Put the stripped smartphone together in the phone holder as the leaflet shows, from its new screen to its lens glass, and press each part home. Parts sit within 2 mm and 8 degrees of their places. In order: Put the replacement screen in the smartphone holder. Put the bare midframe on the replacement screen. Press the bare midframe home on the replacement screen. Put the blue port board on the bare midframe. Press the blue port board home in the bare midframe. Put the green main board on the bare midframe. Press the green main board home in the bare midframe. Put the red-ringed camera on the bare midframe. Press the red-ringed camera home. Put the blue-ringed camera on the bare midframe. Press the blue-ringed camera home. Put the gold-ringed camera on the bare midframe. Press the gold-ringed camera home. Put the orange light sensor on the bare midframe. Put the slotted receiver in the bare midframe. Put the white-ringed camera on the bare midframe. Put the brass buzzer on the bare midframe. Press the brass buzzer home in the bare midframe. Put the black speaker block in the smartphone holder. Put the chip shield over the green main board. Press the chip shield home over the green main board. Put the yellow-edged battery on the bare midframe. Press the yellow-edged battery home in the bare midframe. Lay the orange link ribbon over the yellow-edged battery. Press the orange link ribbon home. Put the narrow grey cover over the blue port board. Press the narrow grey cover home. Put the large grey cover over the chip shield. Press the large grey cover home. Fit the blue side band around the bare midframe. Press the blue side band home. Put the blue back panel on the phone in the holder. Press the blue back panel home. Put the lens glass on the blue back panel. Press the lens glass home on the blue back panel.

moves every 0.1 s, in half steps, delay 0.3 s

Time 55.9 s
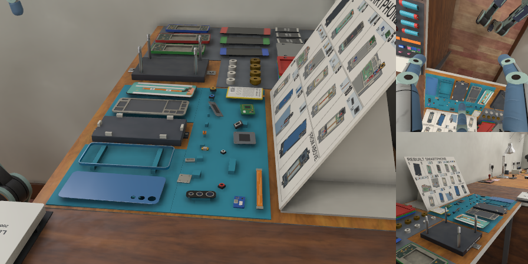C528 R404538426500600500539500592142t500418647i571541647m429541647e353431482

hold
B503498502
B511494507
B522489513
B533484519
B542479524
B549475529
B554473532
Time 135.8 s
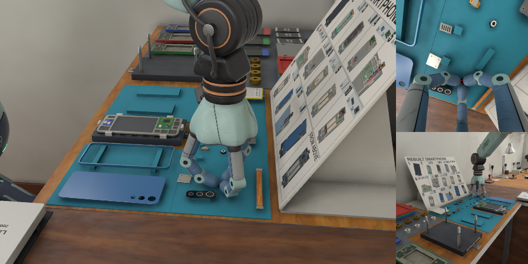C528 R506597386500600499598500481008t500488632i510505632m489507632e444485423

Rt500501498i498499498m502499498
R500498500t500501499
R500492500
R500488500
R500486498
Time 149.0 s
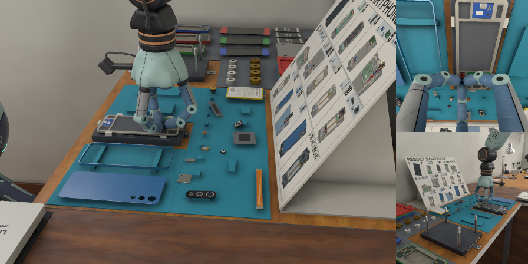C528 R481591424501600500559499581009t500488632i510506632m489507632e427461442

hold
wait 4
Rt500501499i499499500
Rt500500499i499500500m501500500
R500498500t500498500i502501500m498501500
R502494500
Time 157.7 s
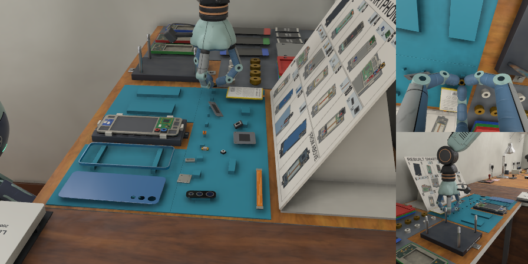C528 R506592476500600500547500588012t500486632i512507632m488507632e441473463

hold
R493494483
R485488462500502500500
R474488435500506500500
R467488415500508500500
R462490401500510500500
R459494394500510500500
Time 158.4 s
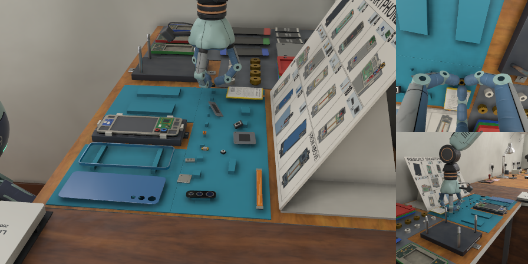C528 R504591472500600500547500588012t500486632i512507632m488507632e439471461

R458498392500510500500
R459500394498510500500
R460502399498508500500
R463504407498508500500
R471508428
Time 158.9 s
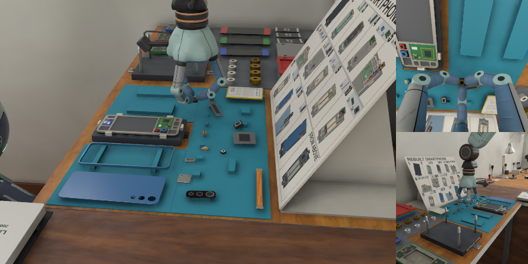C528 R494589446501600501555499584012t500486632i512507632m488507632e432464450

R482510454500504502500
R492508477
R499506492498502500500
R502506500
R500508502
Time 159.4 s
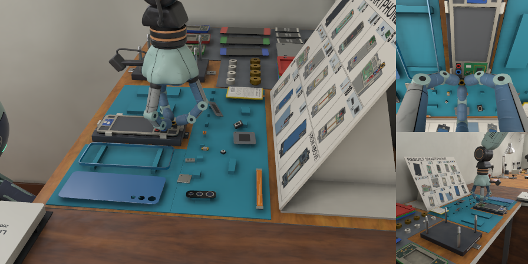C528 R485590424500600501560499580012t500486632i512507632m488507632e429463442

R500506502
R500504502
hold
hold
hold
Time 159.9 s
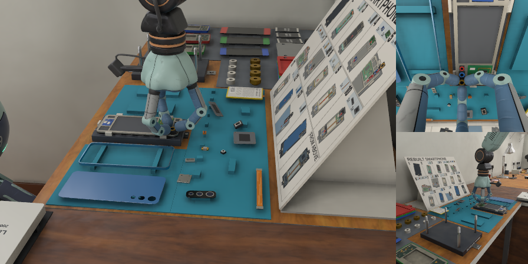C528 R485592423500600500560500580012t500486632i512507632m488507632e430464442

hold
Ri497498498m502499500
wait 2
Rt500501499i499499499m501500499
Rt500501500i500500501m500500499
Rt500498500i502501500m498501499
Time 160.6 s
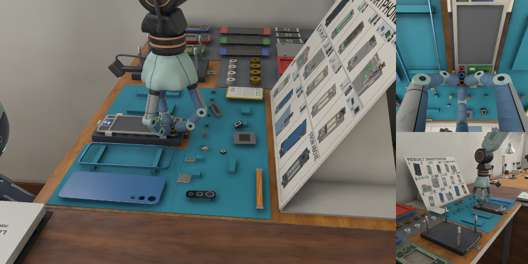C528 R485592424500600500560500580012t500486632i512507632m488507633e430464442

Rm498501500
R500498500m499501500
R500494498
R500492498
R500490500m499500500
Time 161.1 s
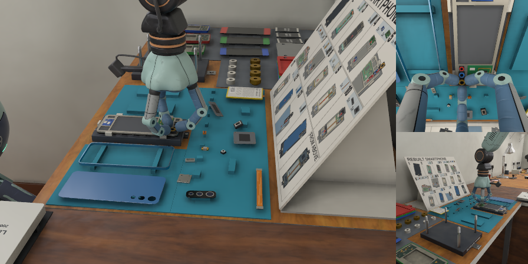C528 R485592424500600500560500580014t500485632i513507632m487508632e430464442

hold
R500496500
hold
R500500500
hold
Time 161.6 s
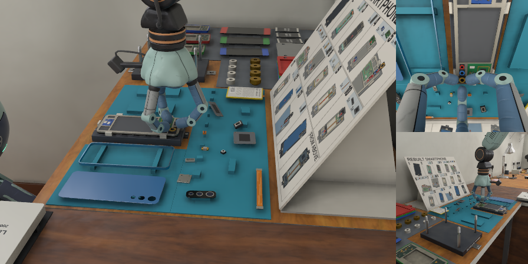C528 R485590423500600500560500580016t500484632i514508632m486508632e429463442

hold
R500496500t500505500i496498500m504498500
R502494500
hold
R502500500t500504500i496498500m504498500
R502502500t500504500i496498500m504498500
R502508500t500504500i496498500m504498500
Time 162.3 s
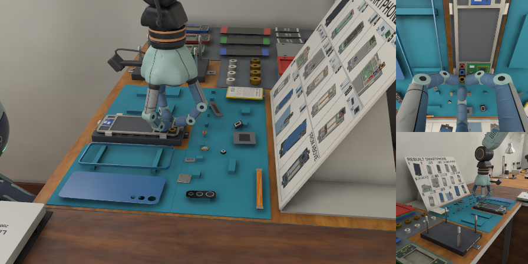C528 R485589423500600500560500580010t500487632i511507632m488507632e429463442

R500518500t500504500i496497500m504497500
R500524500t500504500i496497500m504497500
R500520500t500501499i499499499m501499499
R500520500t500511492i486492488m514492488
Rt500520482i475485472m524486472
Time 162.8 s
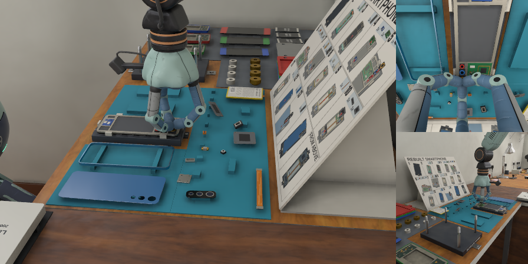C528 R486591423500600500560500580000t500492633i507504633m493505633e430464442

Rt500526475i470482460m530482460
Rt500524478i471483463m529483463
hold
hold
R498498502t500521481i473484468m527484468
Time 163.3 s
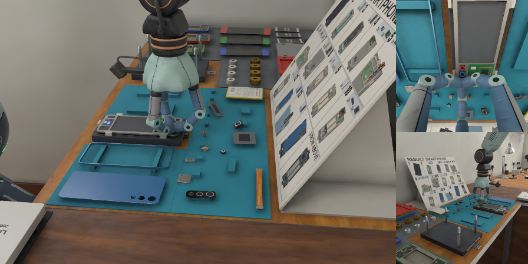C528 R486593423501600500560499580000t500495630i506504630m494504630e431464441

R498482502t500511491i483489484m517490484
R500468500t500498499i498498498m502498498
R500462500t500493501i505502501m495502501
R500476500
R500492500
hold
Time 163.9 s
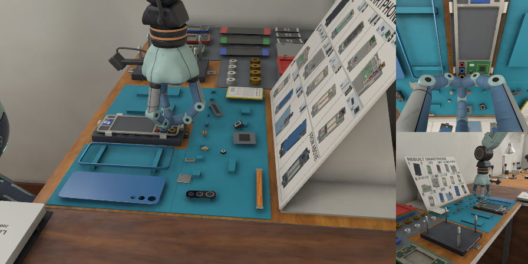C528 R486588423500600500560500580000t500493631i506503631m494503632e429463442

Ri501501501
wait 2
R527510505500524500500t500498501i502501500m498501500
R557520512500548500500
R568530514500558500500
R564532515500556500500t500499500
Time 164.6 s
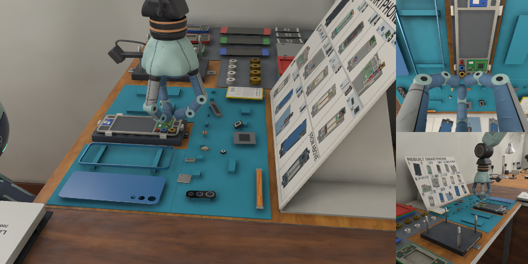C528 R486586423500600500560500580008t500488632i510506633m490506632e427461443

R538520509500534498500
hold
hold
R500500500500500500500
hold
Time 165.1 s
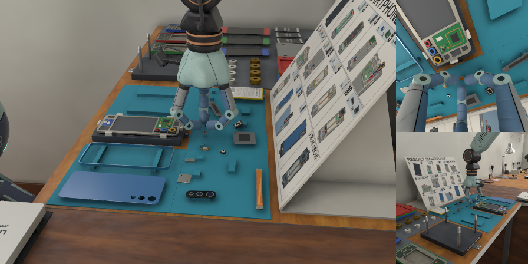C528 R500592426500600500588500547012t500486633i512507633m488507632e438470442

hold
hold
R498506498
R498512498
R500514500
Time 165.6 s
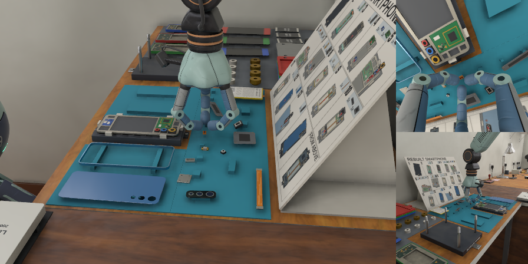C528 R500592427500600500589500546012t500486633i512507633m488507632e438470443

R502512502
hold
R500502500
hold
hold
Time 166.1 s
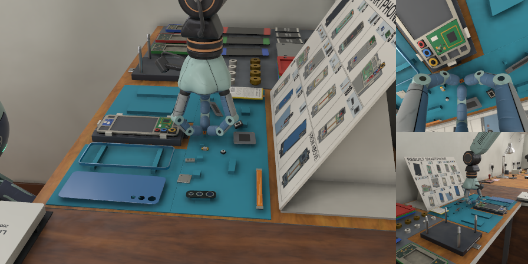C528 R500595427500600500589500546012t500486633i512507633m488507632e439472442

hold
Rt500505500i496498500m504498500
hold
Rt500505500i496498500m504498500
Rt500505500i495498500m504498500
Rt500500499i499500500m501500500
Rt500502498i497498497m503498497
R500500500
